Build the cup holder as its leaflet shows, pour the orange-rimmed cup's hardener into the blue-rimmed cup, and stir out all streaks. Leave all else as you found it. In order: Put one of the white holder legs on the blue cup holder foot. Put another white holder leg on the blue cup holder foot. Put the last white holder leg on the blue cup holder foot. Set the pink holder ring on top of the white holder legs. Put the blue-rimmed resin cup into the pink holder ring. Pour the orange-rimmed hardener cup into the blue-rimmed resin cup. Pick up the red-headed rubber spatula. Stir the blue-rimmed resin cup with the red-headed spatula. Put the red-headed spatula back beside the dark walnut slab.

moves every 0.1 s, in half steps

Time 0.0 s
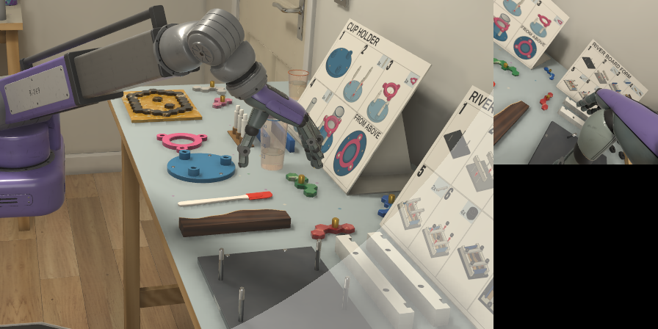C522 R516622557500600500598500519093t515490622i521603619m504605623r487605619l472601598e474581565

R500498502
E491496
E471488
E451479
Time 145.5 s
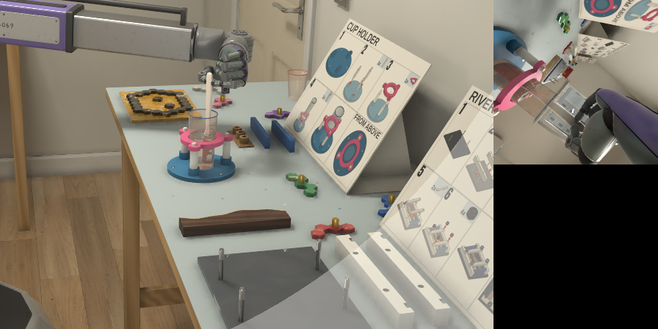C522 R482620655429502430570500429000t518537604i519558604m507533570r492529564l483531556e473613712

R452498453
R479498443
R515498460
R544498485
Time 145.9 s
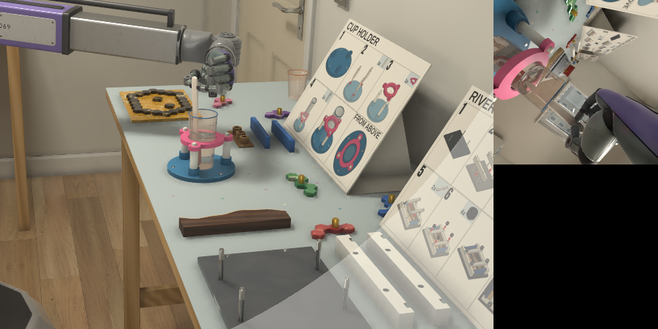C522 R477620646429502430570500429000t518537604i519558604m507533570r492529564l483531556e469613704

R554498521
R547498545
R517498552
R482498543
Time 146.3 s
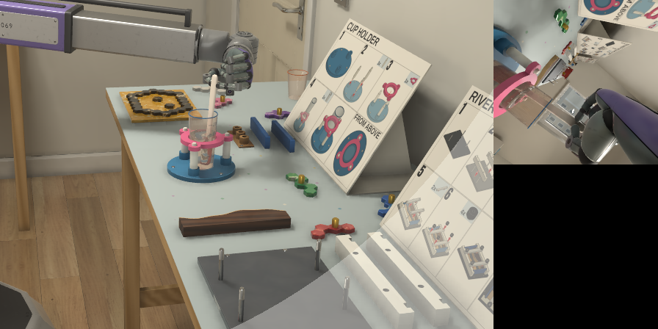C522 R486620652429502430570500429000t518537604i519558604m507533570r492529564l483531556e477613710

R451498510
R439498480
R460498460
R489498458
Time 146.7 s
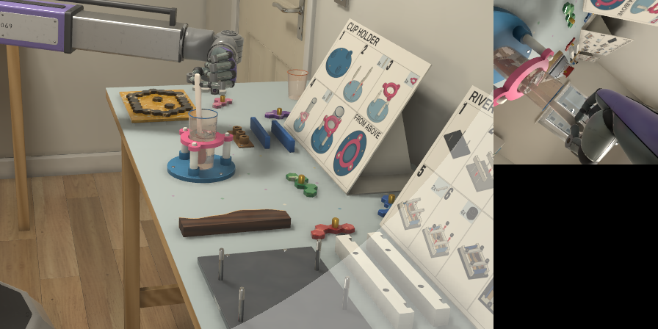C522 R477620651429502430570500429000t518537604i519558604m507533570r492529564l483531556e468613709

R505498470
Rt498502498
hold
hold
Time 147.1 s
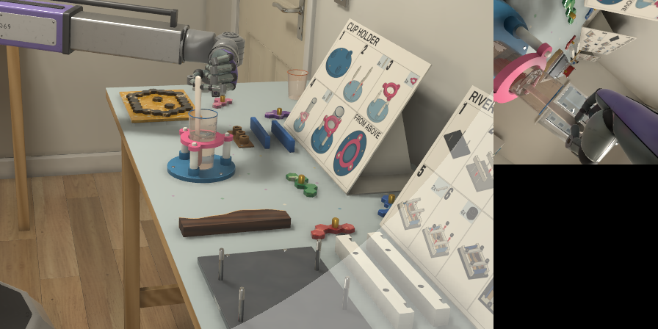C522 R478620647429502430570500429000t518537604i519558604m507533570r492529564l483531556e469613706

R514498492
R530498488
R542498511
R541498539
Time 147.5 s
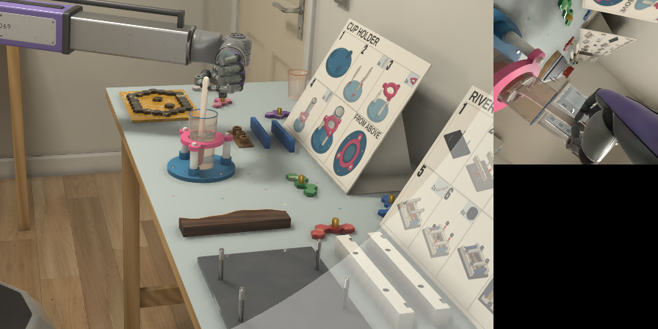C522 R482620646429502430570500429000t517536604i519558604m507533570r492529564l483531556e474613705

R517498552
R482498543
R449498511
R439498478
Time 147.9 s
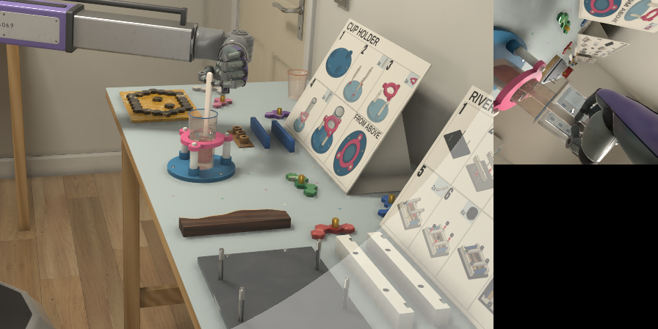C522 R482620655429502430570500429000t517537604i519558604m507533570r492529564l483531556e473613712

R452498453
R477498444
R515498460
R544498485
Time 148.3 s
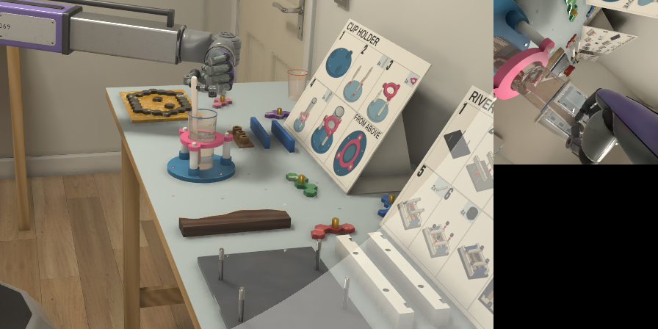C522 R477620646429502430570500429000t517537604i519558604m507533570r492529564l483531556e469613704

R556498520
R547498545
R515498553
R482498543
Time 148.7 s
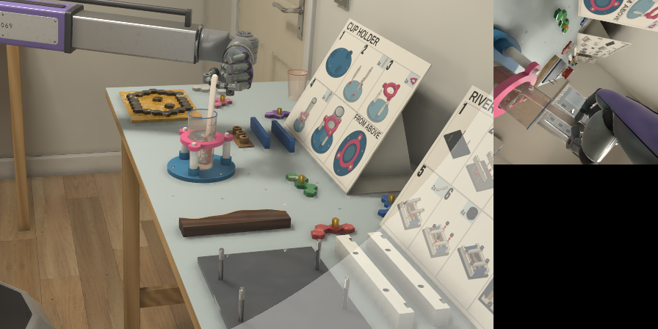C522 R486620651429502430570500429000t516536604i519558604m507533570r492529564l483531556e477613710

R451498510
R439498480
R452498453
R477498444
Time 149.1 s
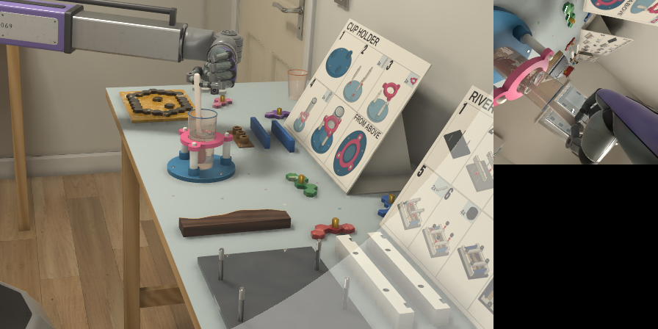C522 R478620652429502430570500429000t517537604i519557604m507533570r492529564l483531556e468613708

R514498458
R544498485
R556498520
R547498545
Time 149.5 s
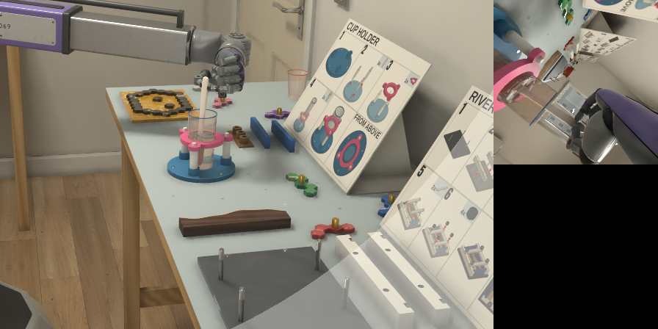C522 R483620647429502430570500429000t516536604i519558604m507533570r492529564l483531556e474613705

R515498553t501503497
R482498543
R451498510
R439498478
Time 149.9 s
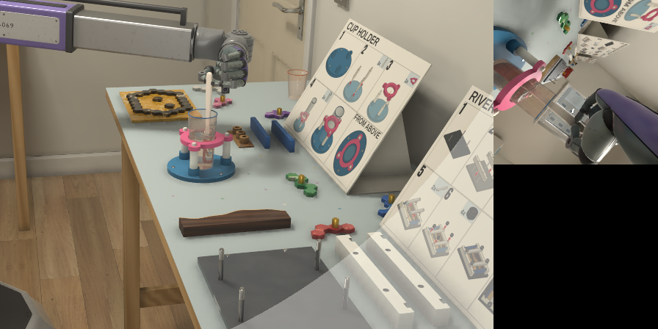C522 R482620654429502430570500429000t517537604i519558604m507533570r492529564l483531556e473613712

R452498453
R477498444
R515498460
R544498485
